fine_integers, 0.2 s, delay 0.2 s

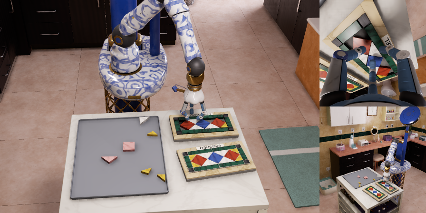R 385 290 880, -1 1 -100, -49 87 1, 37, tips 0 -27 147, 23 13 147, -23 13 147. Base. Camera 1767 33 2001, -79 6 -61, 7 100 1
38456,29034,88002,7894,-30346,-144,3705,0,-2651,14678,2286,1291,14680,-2327,1331,14723,0,0,0

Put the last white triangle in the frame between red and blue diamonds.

35586,19240,89867,2586,-30589,180,3756,0,-2643,14674,2329,1299,14677,-2357,1362,14720,-4,5,5
